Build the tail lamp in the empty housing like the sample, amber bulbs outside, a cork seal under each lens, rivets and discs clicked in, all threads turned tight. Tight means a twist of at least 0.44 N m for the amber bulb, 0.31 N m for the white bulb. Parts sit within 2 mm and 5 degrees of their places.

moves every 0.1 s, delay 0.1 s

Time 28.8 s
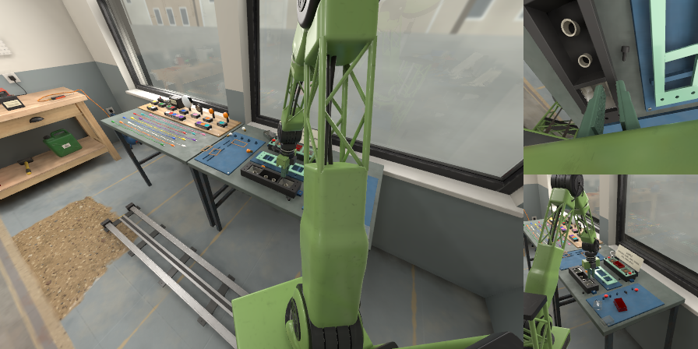C542 R530652419500600498557501582019e533488362 E484542

R492494566499508500500
R492494566499508500500
R492494566499508500500
R492494566500508499500
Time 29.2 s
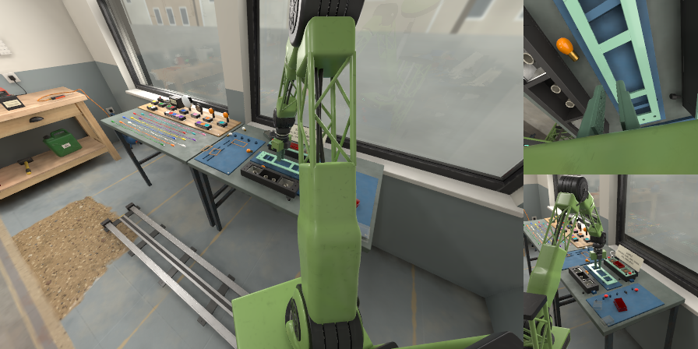C542 R526649447500600496567503574019e532497375 E484542

R492495566500508499500
R492494566500508500500
R492494566501508500500
R492494566501508500500
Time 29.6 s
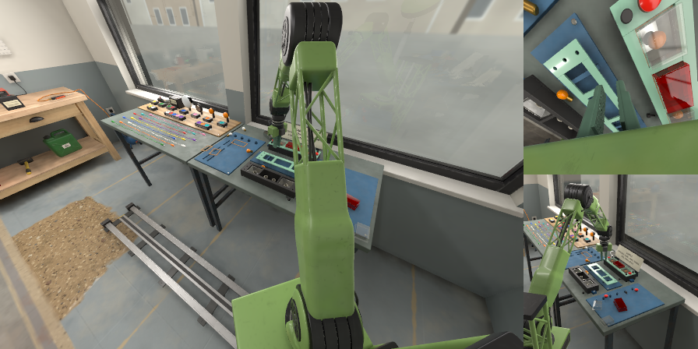C542 R522646479500600494576503565019e529513393 E484542

R492494566501508500500
R492496567502508500500
R491495567503508499500
R491495566503508500500
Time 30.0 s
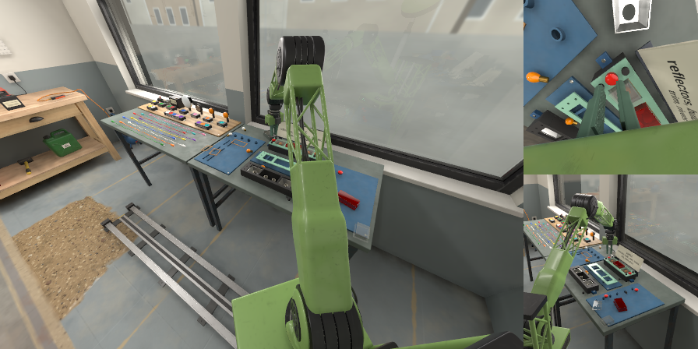C542 R519643504500600495583503556019e528526405 E484542

R492501560503508500500
R494508550504507500500
R496515531
R499518511
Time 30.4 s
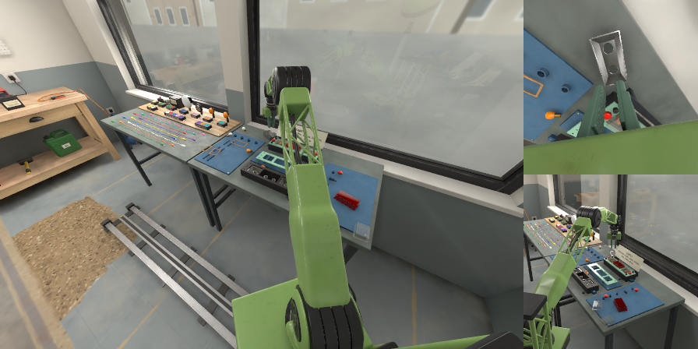C542 R516643529500600498589500546019e526547420 E484542

R500512501
hold
hold
hold
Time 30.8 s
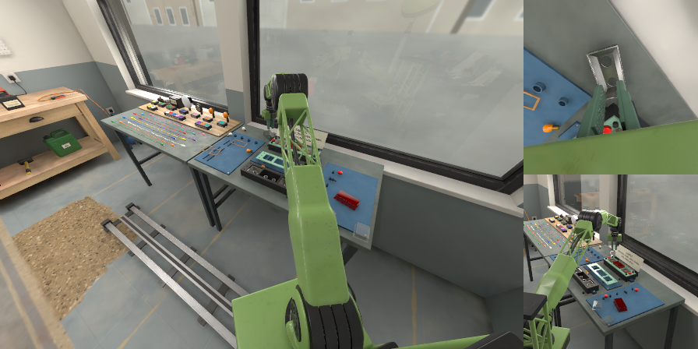C542 R516648532500600500589500546019e526551422 E484542

R499509500
R499517500
R499523501
R499521500
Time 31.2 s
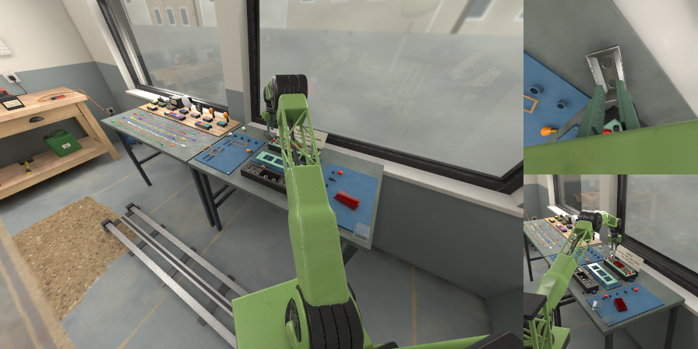C542 R516653532500600500589500546019e525553423 E484542

R499518500
R499513500
R500508500
R500503500500501500512
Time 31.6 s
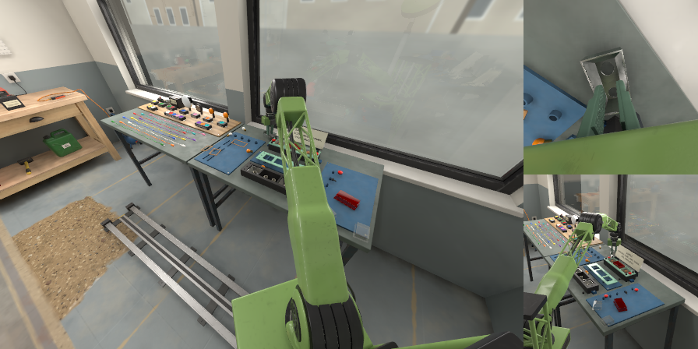C542 R515659532500600500589500546019e525555424 E484542

hold
hold
hold
hold
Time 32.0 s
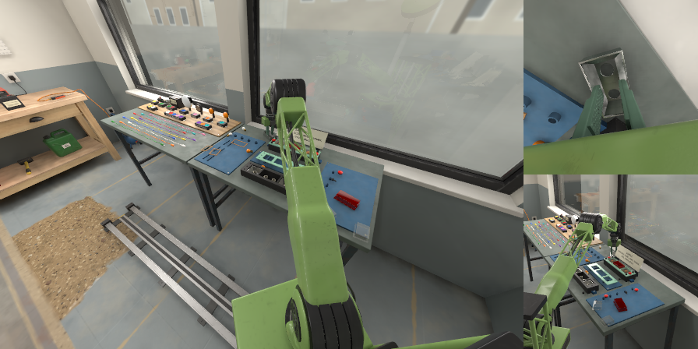C542 R515660532500600500589500545028e525556425 E484542

hold
R500488500
R500475500
R497464499
R492461498
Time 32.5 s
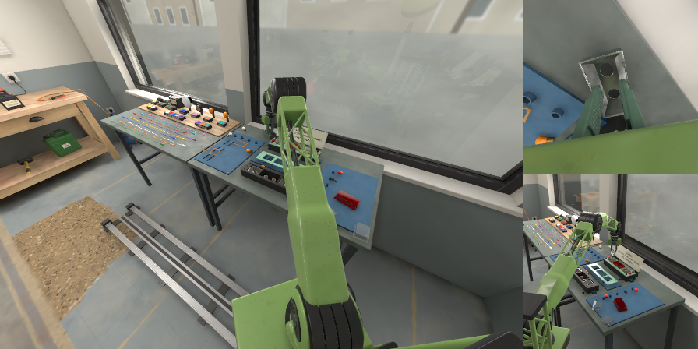C542 R515653532500600500589500545028e525552423 E484542

R480461494
R470465489500499500500
R466474477499498501500
R471481464498496501500
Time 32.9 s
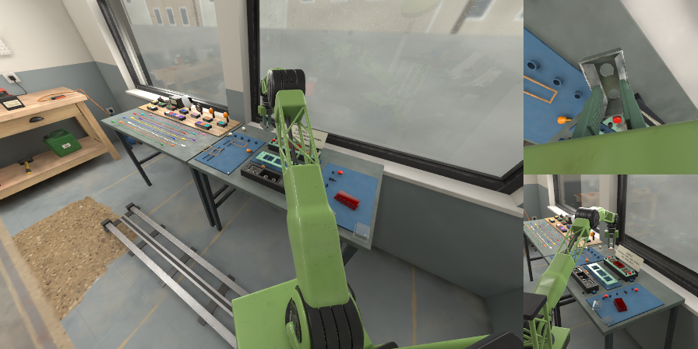C542 R506638528500600500589500546028e519543416 E484542

R486491450497493502500
R499499441496491503500
R507501437496490503500
R507501436497490503500
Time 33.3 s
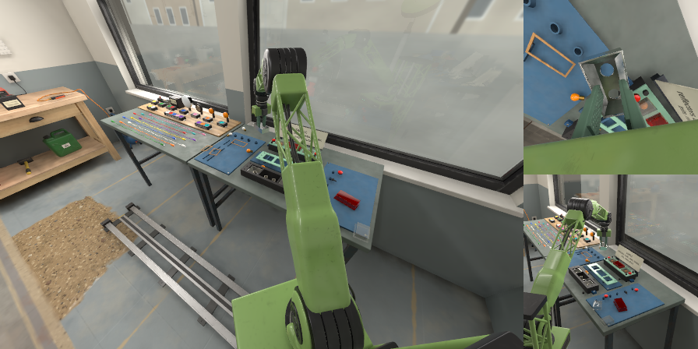C542 R501635506497600496583505555028e519524402 E484542

R507502436498491503500
R507502437498491503500
R507503437498491503500
R508502437499491502500
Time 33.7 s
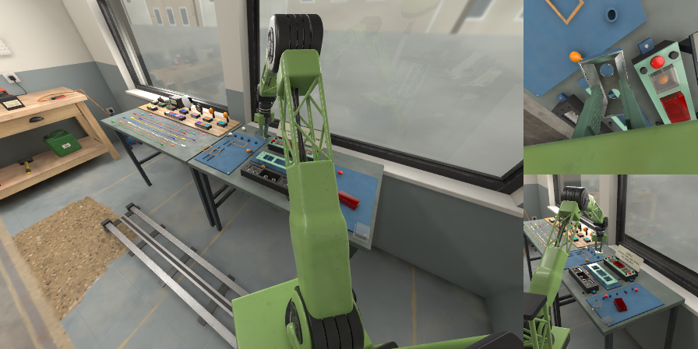C542 R503636482494600493576509565028e521511390 E484542

R508501437500492502500
R507502438500492502500
R508503438500491502500
R508502438501491502500
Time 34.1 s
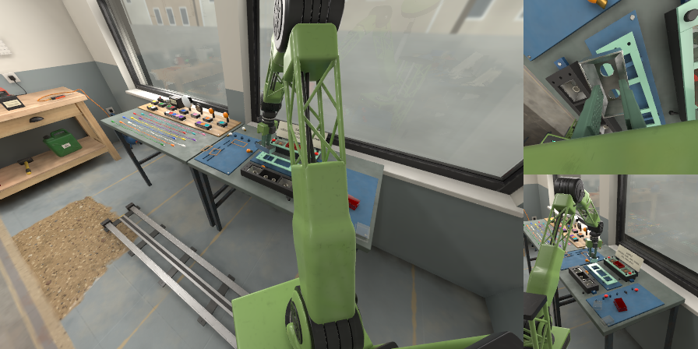C542 R507637452491599493565511575028e525494371 E484542

R508502438501492502500
R507503439501492502500
R506509447501493501500
R505514458501495500500
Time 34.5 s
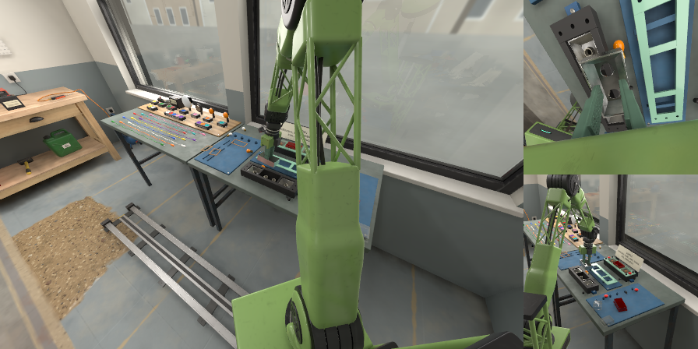C542 R509638429489599494557511582028e527487359 E484542

R503518477500497500500
R501517492
R500511500
hold
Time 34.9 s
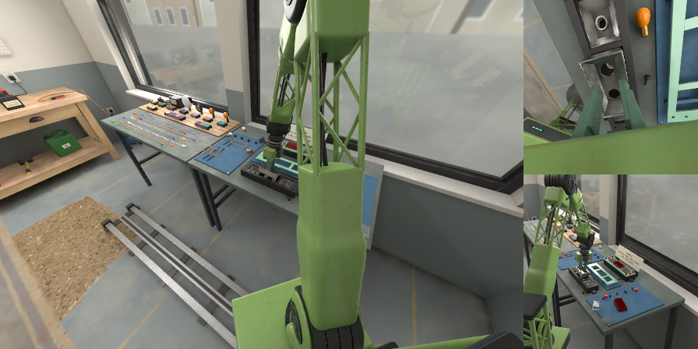C542 R511646417489599494552510585028e527486358 E484542

hold
hold
R500500500
R500502500
R500505500499500500500
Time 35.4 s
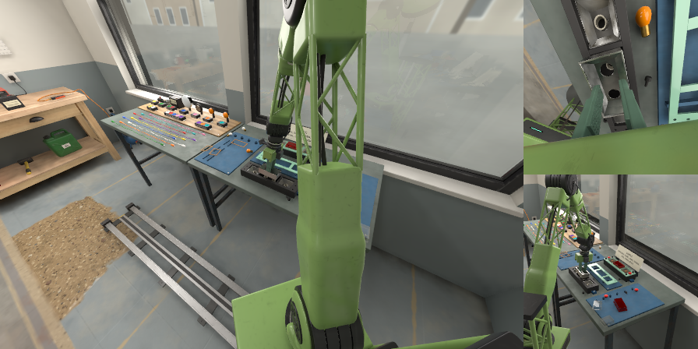C542 R511646417489599494552511585028e527486358 E484542

R500506501
R501506501
R501504500
R502502500
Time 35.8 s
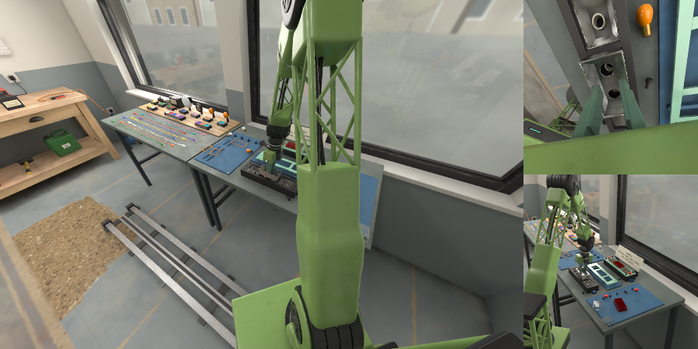C542 R511648418489599493552511584028e526488361 E484542

R503500500501500499500
R502501500502500497500
R501502500502500495500
R501503500503500494500
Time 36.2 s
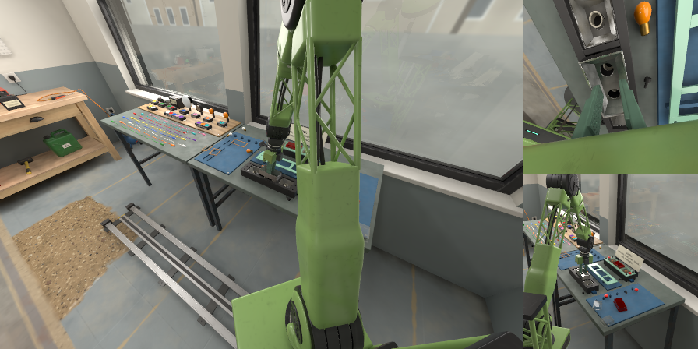C542 R512649418493600495553507585027e525488360 E484542

R500503500503500495500
R499502500503501495500
R499503500
R499503500501500499500
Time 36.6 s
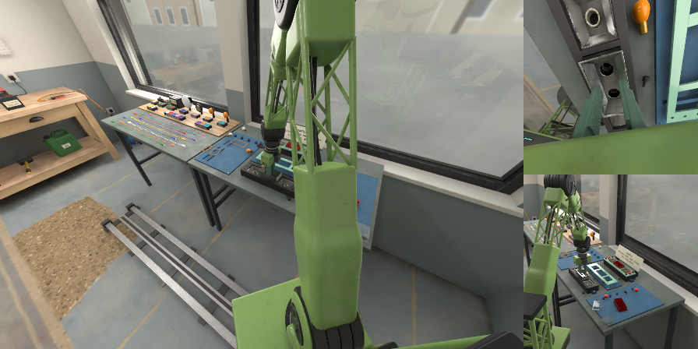C542 R511650418500600499554501584028e523488360 E484542

R500504500
R499505500
R500506500
R500506500
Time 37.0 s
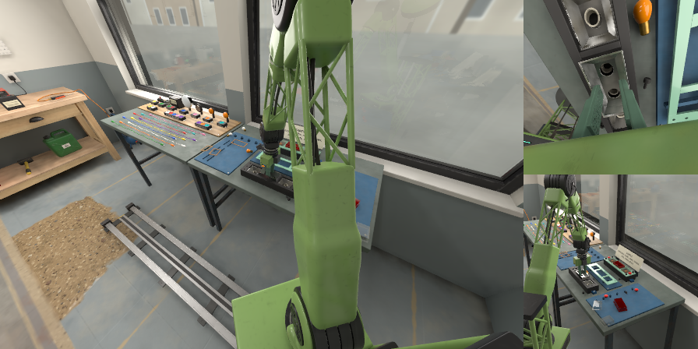C542 R511652418500600500553500585028e522488361 E484542

R500505499
R500506500
R500506500
R500505500
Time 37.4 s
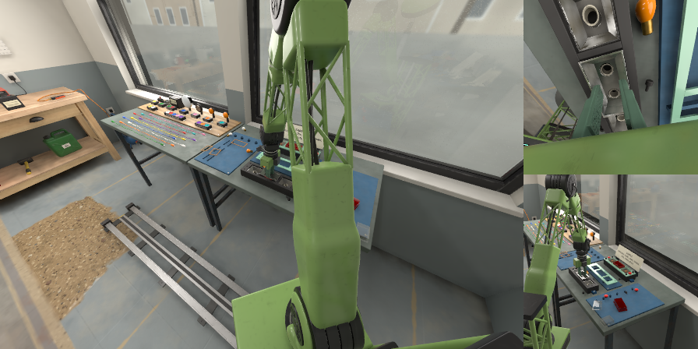C542 R511655418500600500553500585028e522490363 E484542

R500505500
R500505500
R500506500
R500506500
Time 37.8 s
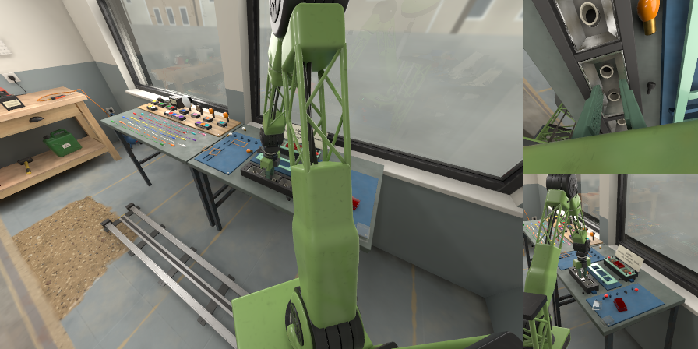C542 R511657417500600500553500585028e521491366 E484542

hold
R500502500
R500501500500500500494
hold
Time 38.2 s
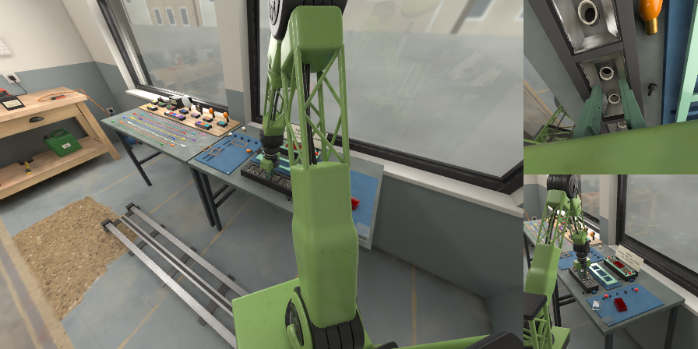C542 R511658417500600500553500585028e521492367 E484542

R500501500500500500492
hold
hold
hold
R500487500
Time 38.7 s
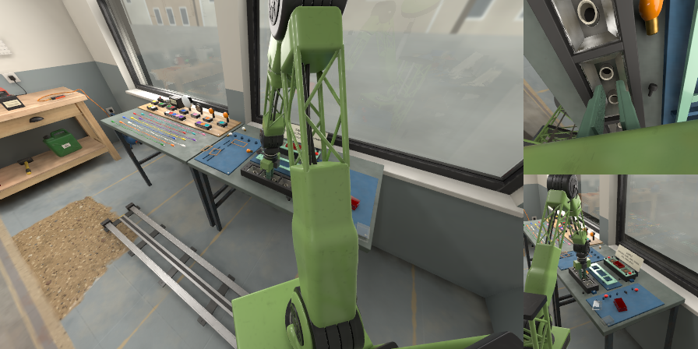C542 R511659417500600500553500585019e521492367 E484542

R499475502500502499500
R494476511499513498503
R487486523499525497500
R484493529499531496510
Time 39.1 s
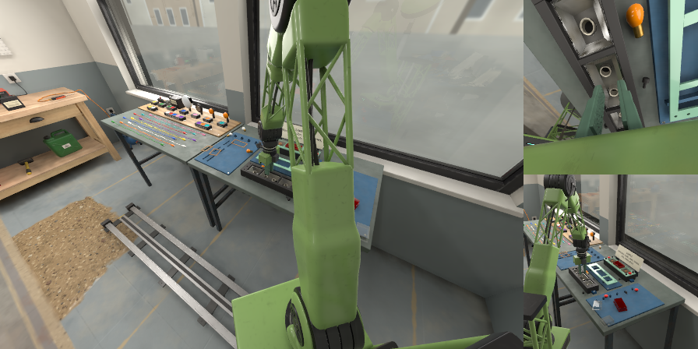C542 R509650422503600498568499573022e520489362 E484542

R484495528500532496500
R485500528500532496500
R485502528501532495500
R484501529502533494500
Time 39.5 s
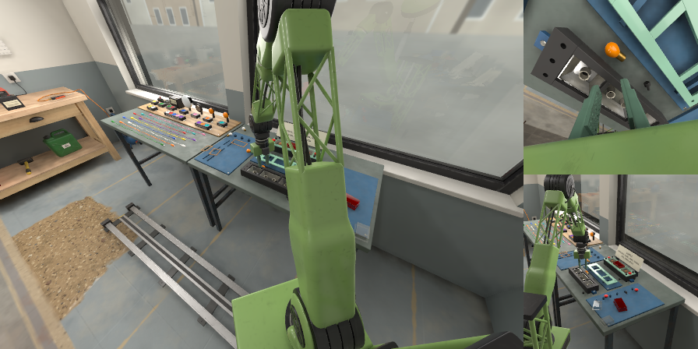C542 R502649435508600496594494533032e514495369 E484542

R484501529503533494500
R485501529504533494500
R485501528505533494500
R484501529506533493500
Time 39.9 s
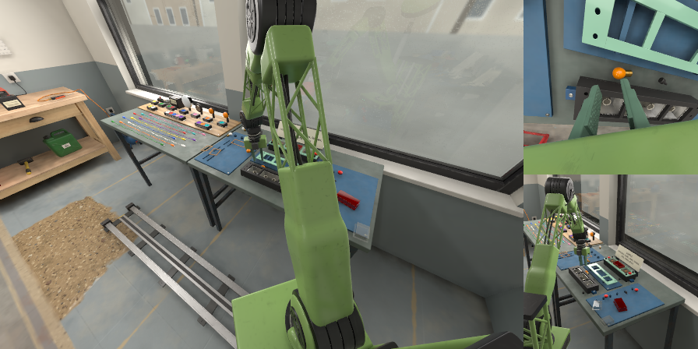C542 R496649446514599495598485490032e510499374 E484542

R485501529506533493500
R485502529507533493500
R485501529509534493500
R484501530510534493500
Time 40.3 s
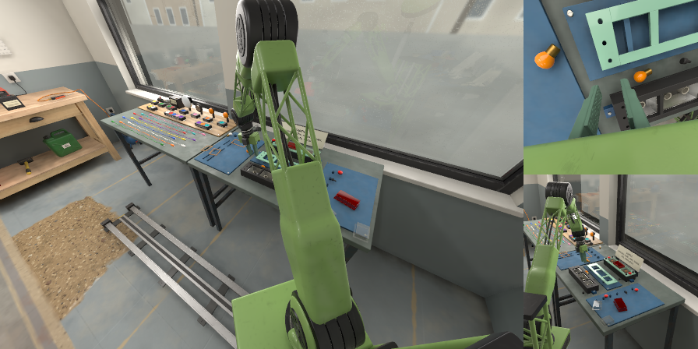C542 R489650458522597495580479443032e503507381 E484542

R485501529510534493500
R485501529511534493500
R485501530513534493500
R485500530514534493500
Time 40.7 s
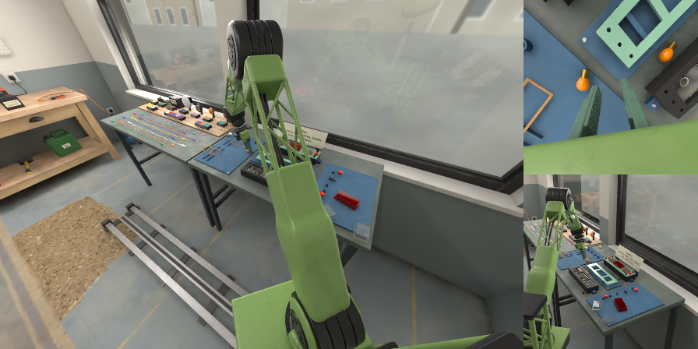C542 R482650473532595497533486407032e494518390 E484542

R486502528514531493500
R490508519510521495500
R495512510505511498500
R499508503502505499500
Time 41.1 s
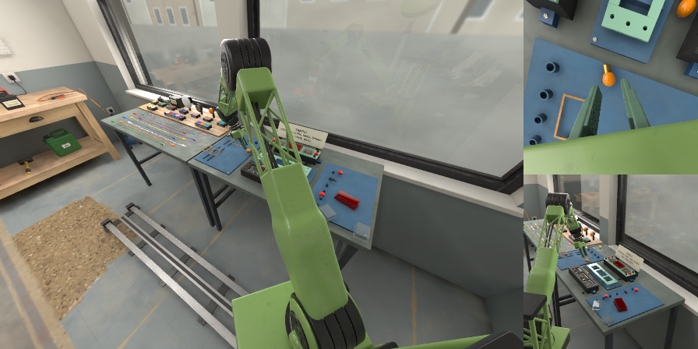C542 R478652481538593499501498400032e489524394 E484542

R500503501501501500500
hold
hold
hold
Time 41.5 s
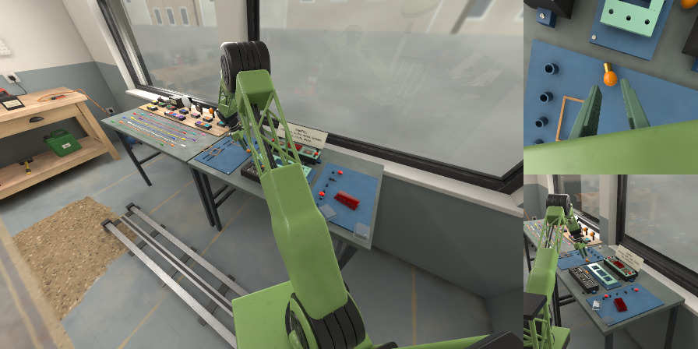C542 R478654481538593499499500400032e489526396 E484542

hold
R502505500
R505511500
R506515500
R506514500
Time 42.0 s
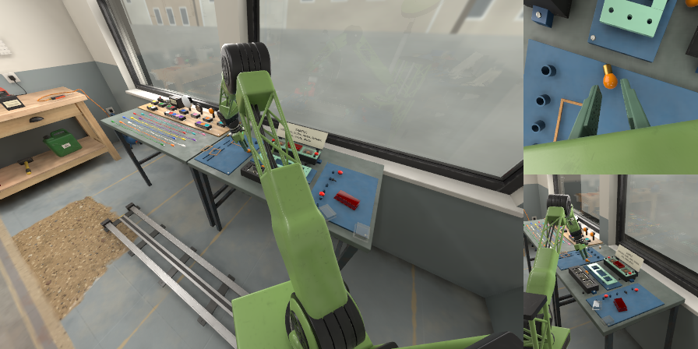C542 R479657481538593499499500400032e489528397 E484542

R505512500
R504509500
R502505500
hold
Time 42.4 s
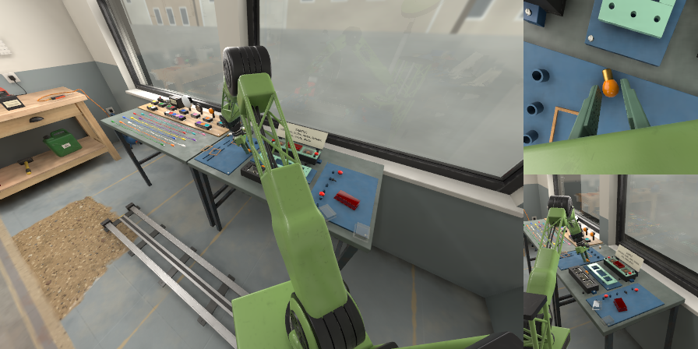C542 R481661481538593499499500400032e489529399 E484542

hold
R499500500500499500484
hold
hold
hold
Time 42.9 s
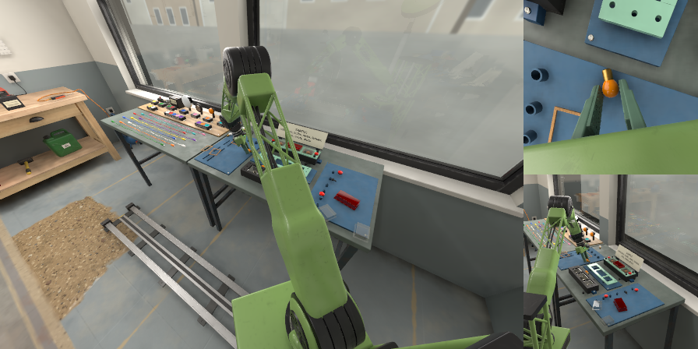C542 R481661481538593500500500400023e489529399 E484542

hold
hold
R500500500500500500490
hold
hold
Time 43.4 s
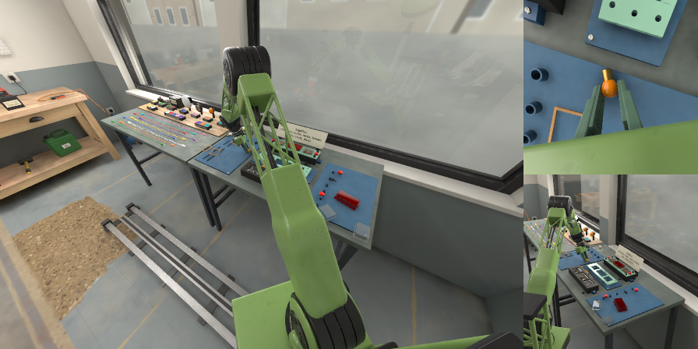C542 R481661481538593500500500400023e489529399 E484542

hold
hold
R501489498499500500500
R502479493496498501500
R504478480488492506500
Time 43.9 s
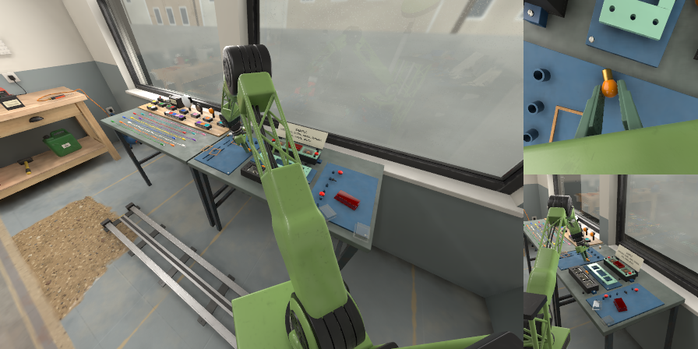C542 R481657480537593498501497400023e490526397 E484542

R507486467479487511500
R508487460474485514500
R508487458474484518500
R507487457474484521500
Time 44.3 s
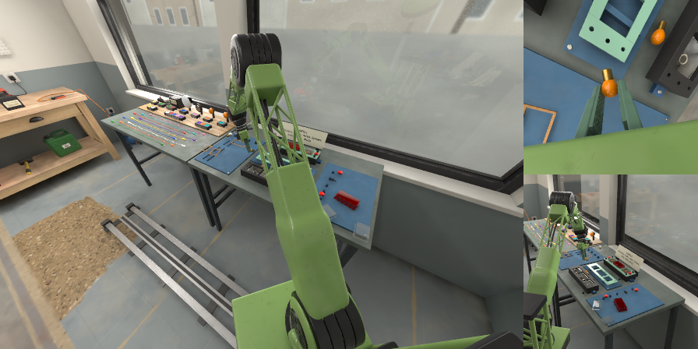C542 R484652467525594477522471407023e496522395 E484542

R507485457476484525500
R505486458478484528500
R506484458480486531500
R505483459482488535500
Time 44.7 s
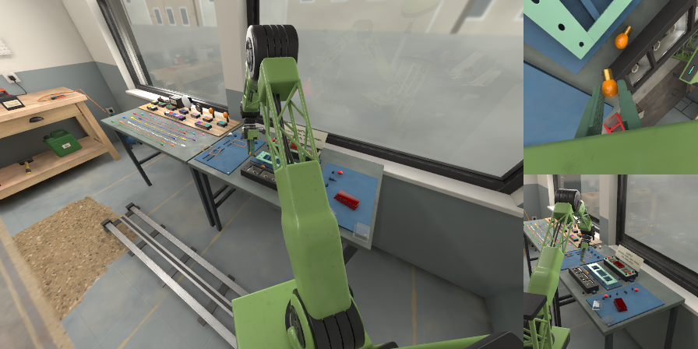C542 R486646448500586450556459428023e507518394 E484542

R505483459484489538500
R505486460487491540500
R505494465490494538500
R504509476494497527500
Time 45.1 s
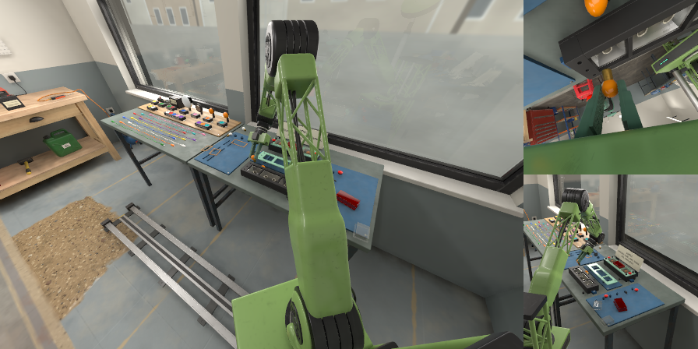C542 R489639430463561430584490446023e523516396 E484542

R502523487496499516500
R500525494
R500519498
R500509499
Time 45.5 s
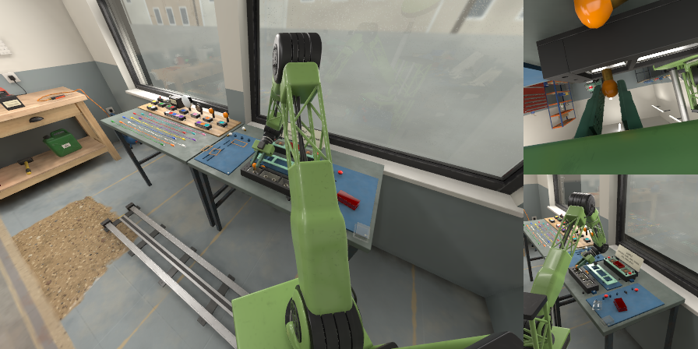C542 R489648426455553428585500447023e525523402 E484542

hold
hold
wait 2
R500502500501500501500
R500505500501500502500
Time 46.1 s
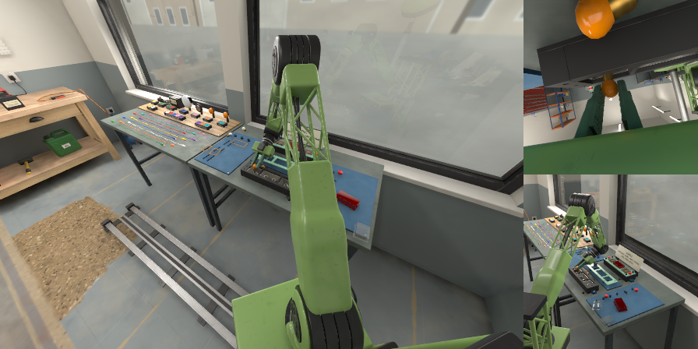C542 R489649426455553428585500447023e525523402 E484542

R500506500501500502500
R500506500
R500505500
R500506500
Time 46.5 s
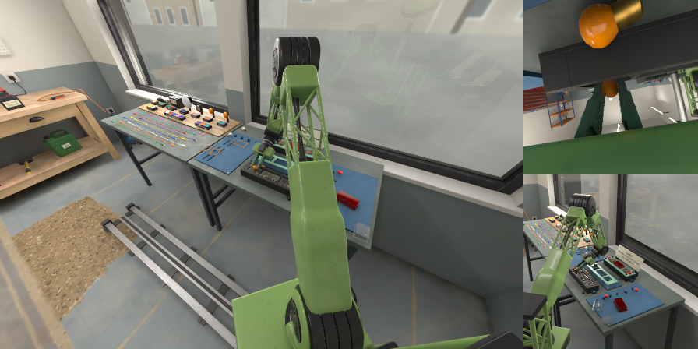C542 R489651426454553429585502447023e525524403 E484542

R500506500
R500505500
hold
hold
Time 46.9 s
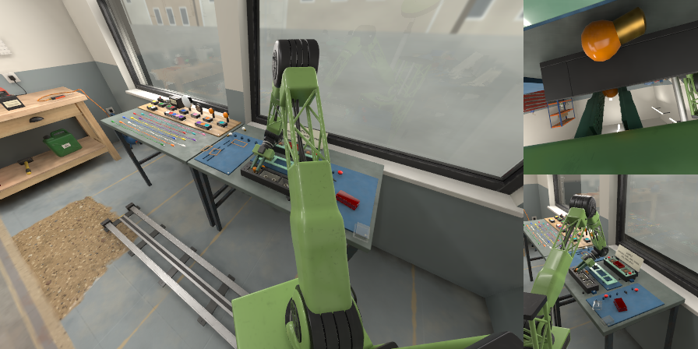C542 R489653426454553429585502447023e525526405 E484542

R500500500
hold
R500500500500500500510
R500500500500500500507
hold
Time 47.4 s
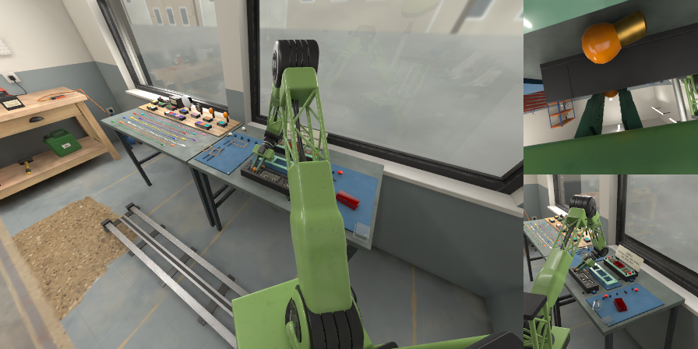C542 R489654426454553429585502447029e525526405 E484542

hold
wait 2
R500498500
R500488500
R500478500
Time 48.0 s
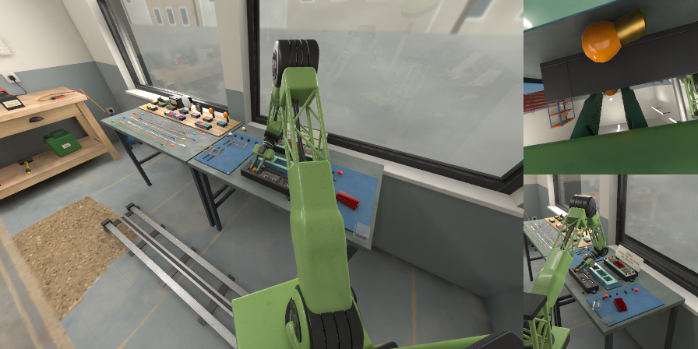C542 R489652426454553429585502447030e525525403 E484542

R500476500
R500482500
R500489500
hold
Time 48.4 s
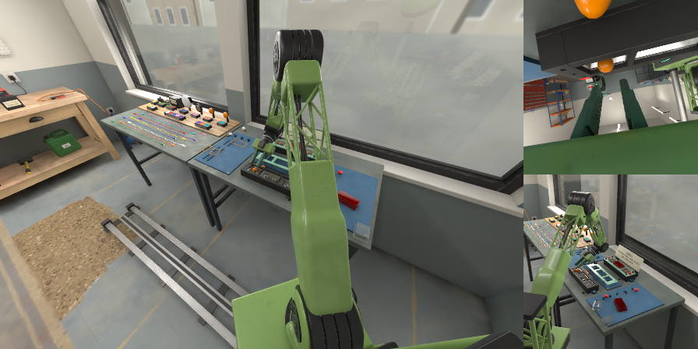C542 R489644426454553429585502447030e526520400 E484542

hold
hold
B501500500
B505504496
B512511490
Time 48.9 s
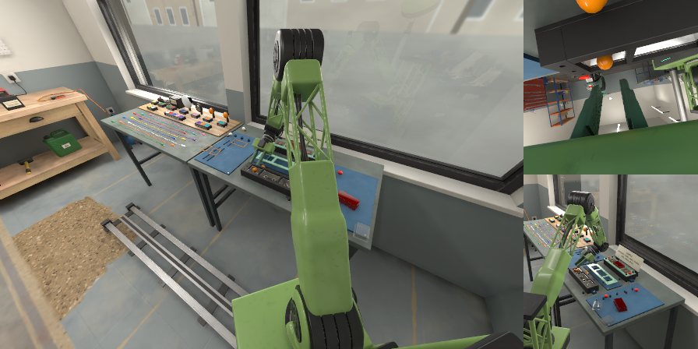C542 R489644426454553429585502447030e526520400 E484542

B522520482
B530528475
B536535469
B541540464
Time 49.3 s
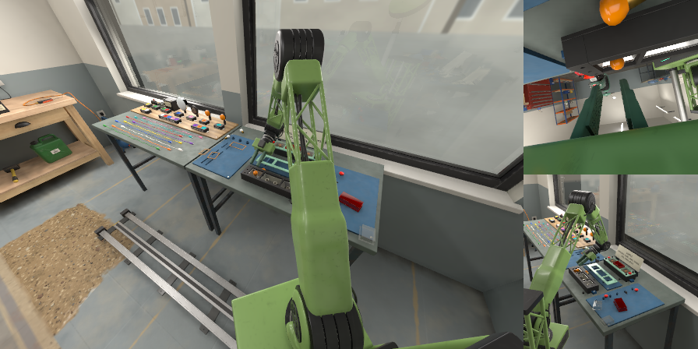C542 R489644426454553429585502447030e526520400 E484542

B543545461
B543548460
B542549460
B539549461
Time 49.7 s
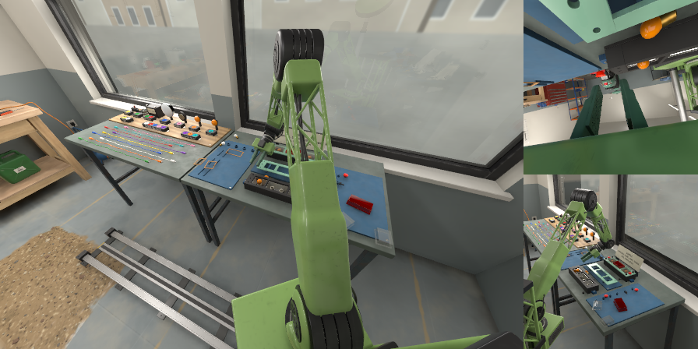C542 R489643426454553429585502447030e525520401 E484542

B535546464
B530541468
B523535473
B516527480
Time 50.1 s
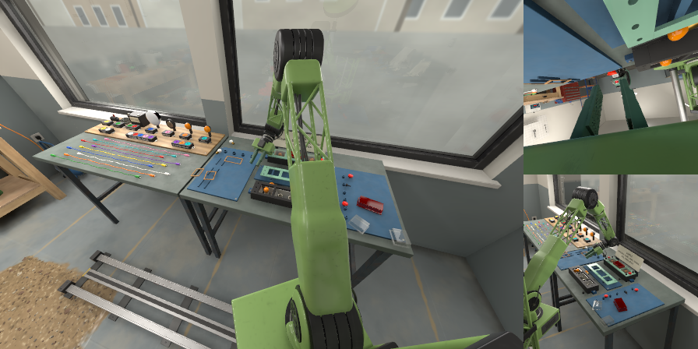C542 R489644426454553429585502447030e526520399 E484542

B510516488
B504506495
hold
hold
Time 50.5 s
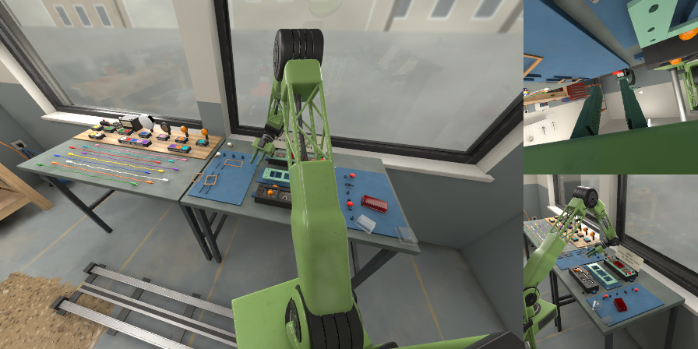C542 R489644426454553429585502447030e526520399 E484542

hold
hold
hold
hold
R493502506507494506503
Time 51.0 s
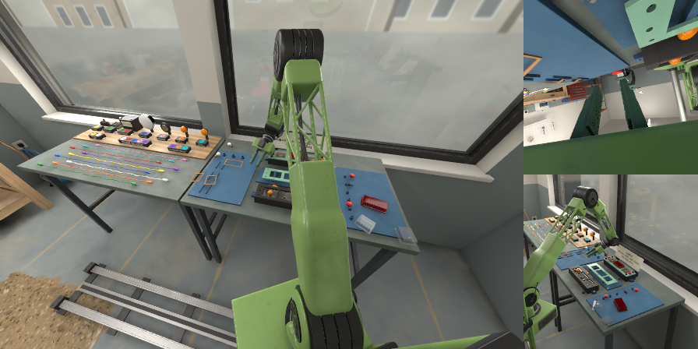C542 R489644426454553429585502447030e526520399 E484542

R486503513515487512500
R478505519522480518500
R473506523528475522500
R471507526529471524500
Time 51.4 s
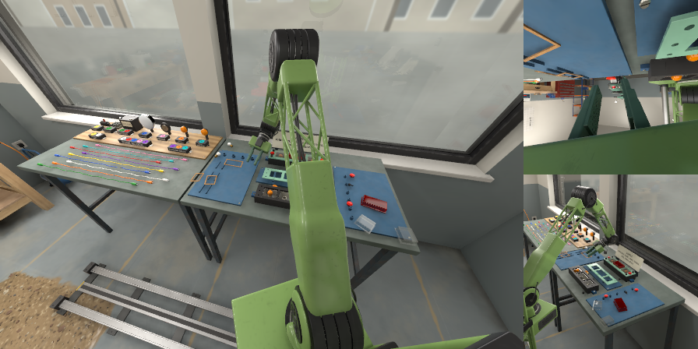C542 R484645431457559432590525465033e521520399 E484542

R470505526529469524500
R470506527529468523500
R469505526529468522500
R470506527528467521500
